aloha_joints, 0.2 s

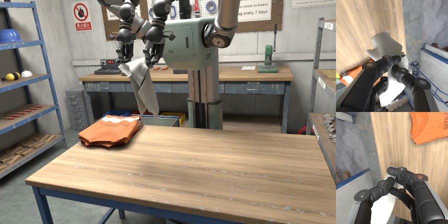R joints 143 31 -108 125 -69 20 -11, 486 -91 1286, 37 8 -93, -89 -27 -38, 0, tips 0 -3 142, 23 0 143, 0 14 149, -23 -1 143. L joints 141 32 -106 125 -71 19 6, 488 90 1286, 37 -9 -93, 93 3 37, 0, tips 0 8 144, 23 7 143, 0 -10 149, -23 4 145. Torso joints 847. Base. Camera 1338 869 1449, -73 -60 -33, -61 79 -8
[2.458, 0.552, -1.846, 2.176, -1.234, 0.338, 0.102, 0.00, 0.000, 0.008, 0.144, 0.023, 0.007, 0.143, 0.000, -0.010, 0.149, -0.023, 0.004, 0.145, 2.490, 0.539, -1.878, 2.183, -1.206, 0.348, -0.197, 0.00, 0.000, -0.003, 0.142, 0.023, 0.000, 0.143, 0.000, 0.014, 0.149, -0.023, -0.001, 0.143, 0.847, 0.000, 0.000, 0.000]

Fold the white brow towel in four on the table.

[2.470, 0.558, -1.835, 2.197, -1.237, 0.342, 0.120, 0.00, 0.000, -0.007, 0.137, 0.023, 0.008, 0.143, 0.000, 0.006, 0.142, -0.023, 0.008, 0.142, 2.502, 0.545, -1.867, 2.204, -1.210, 0.352, -0.179, 0.00, 0.000, 0.005, 0.138, 0.023, 0.000, 0.143, 0.000, 0.000, 0.143, -0.023, 0.000, 0.143, 0.847, -0.042, -0.006, 0.053]
